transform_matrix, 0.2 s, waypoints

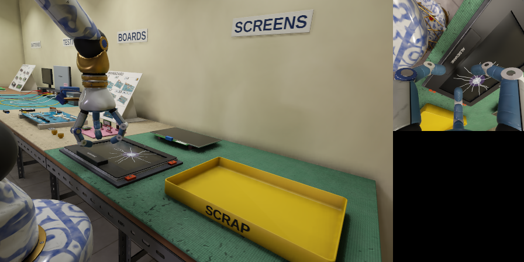R 324 132 60, 7 0 -100, 99 16 7, 52, tips 0 -35 136, 30 17 135, -30 17 135. Base. Camera 30 -413 247, 78 59 -23, 62 -78 8
matrix: -0.156 0.985 0.071 0.324 0.988 0.157 0.000 0.132 -0.012 0.070 -0.997 0.060; gripper: 0.052; thumb: 0.000 -0.035 0.136; index: 0.030 0.017 0.135; middle: -0.030 0.017 0.135
base: 0.000 0.000 0.000

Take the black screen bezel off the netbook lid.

matrix: -0.035 0.996 0.077 0.318 0.999 0.034 0.008 0.150 0.006 0.077 -0.997 0.050; gripper: 0.053
